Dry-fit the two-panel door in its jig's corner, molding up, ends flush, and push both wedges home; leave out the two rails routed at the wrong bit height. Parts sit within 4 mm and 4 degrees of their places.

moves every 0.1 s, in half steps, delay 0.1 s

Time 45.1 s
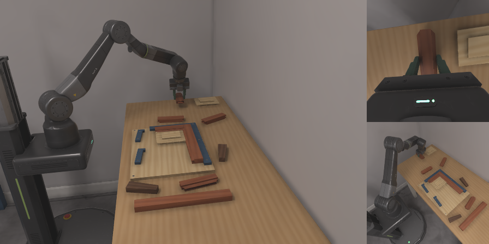C525 R491648655498594534600500505044e420543599

R493470398500530500500
R495490390500532500500
R495496388500534500500
R493498386500536500500
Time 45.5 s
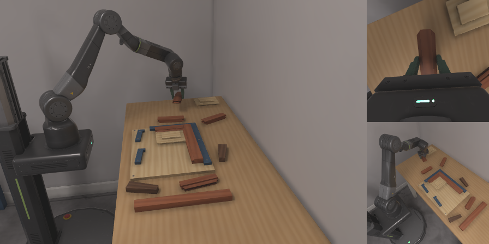C525 R489644632506594534598500481044e415533587

R493498386498536500500
R493498390498538500500
R493498392500538500500
R493498392500538500500
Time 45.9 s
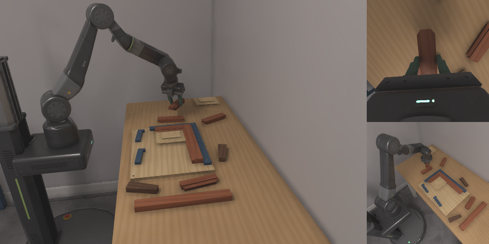C525 R488644605517594530587500451044e411526576

R493500392498538500500
R495498394498538500500
R495498394500538500500
R493498394500538500500
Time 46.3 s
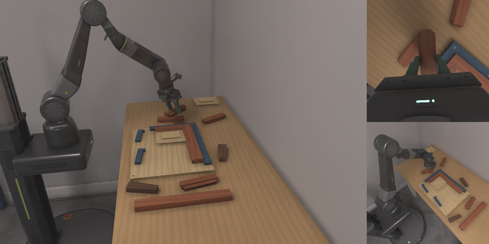C525 R486644585524594525572500431044e408522566

R491498392500538500500
R493498390498538500500
R493500388498538500500
R491500388500536500500
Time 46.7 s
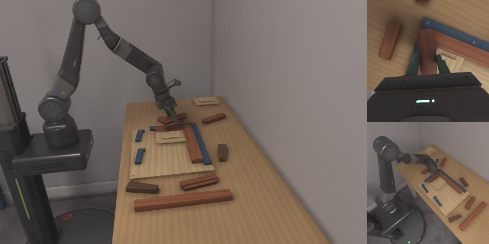C525 R485644561530594517549500413044e405520558

R491498386500534500500
R491500388498534500500
R491502392498532500500
R493510408498526500500
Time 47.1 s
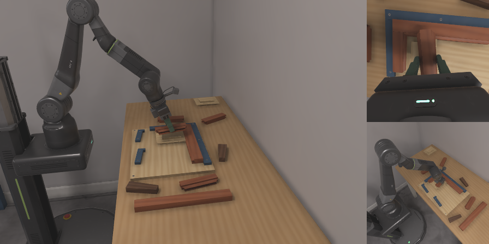C525 R483645534533594509523501403044e405519549

R496520428498520500500
R496526458500514500500
R496524484500508500500
R498514498
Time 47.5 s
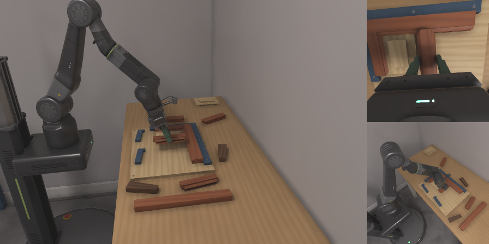C525 R482650526534594505515501401044e409522545

hold
hold
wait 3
R498498504
hold
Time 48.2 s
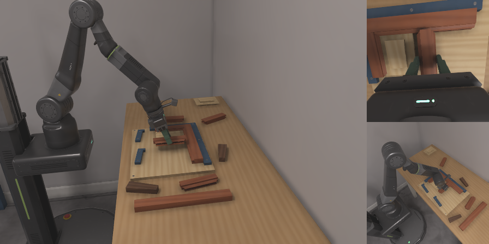C525 R482650526533594505514500401044e409522545

hold
hold
R498508502500502500500
R498516502
